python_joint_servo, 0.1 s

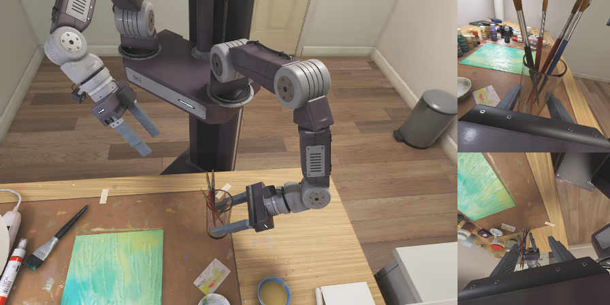R joints -28 30 91 46 57 61, 382 161 246, -14 60 -78, -87 -46 -20, 69. L joints 63 63 92 54 74 -156, 380 369 82, 51 -70 -50, -81 -58 0, 61. Torso joints 617. Camera 724 567 796, -58 -31 -75, -55 83 8
right.servo_j([-0.484, 0.526, 1.594, 0.799, 0.996, 1.058])
right.gripper.move(0.069)
left.servo_j([1.095, 1.093, 1.599, 0.934, 1.284, -2.729])
left.gripper.move(0.061)
torso.move(0.617)

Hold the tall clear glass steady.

right.servo_j([-0.502, 0.504, 1.676, 0.948, 0.910, 1.084])
right.gripper.move(0.066)
left.servo_j([1.042, 1.111, 1.587, 0.917, 1.288, -2.738])
left.gripper.move(0.051)
